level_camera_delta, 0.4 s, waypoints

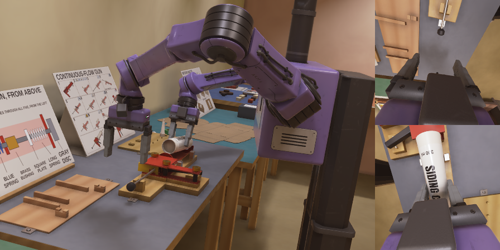R 16 409 1616, -11 92 -39, -96 0 28, 48. L -117 347 1175, 1 100 1, 96 0 -28, 87. Base. Camera 492, 2 21 98, 99 -12 0

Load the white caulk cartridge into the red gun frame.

R501517501511500498492 L500500500 B500500500
